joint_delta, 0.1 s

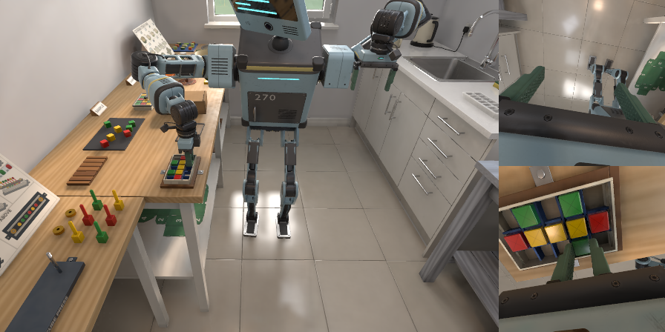R joints -42 121 60 111 -85 77 -45, 467 -330 35, -2 -3 -100, -100 -6 2, 24. L joints 30 129 26 122 -43 90 -140, 332 320 299, 0 0 -100, 0 -100 0, 110. Torso joints 395. Base. Camera 1331 -52 675, -80 -5 -60, -6 100 1

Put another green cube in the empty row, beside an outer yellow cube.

R500499499500499498500497 L500501500500500500500500 B500500500
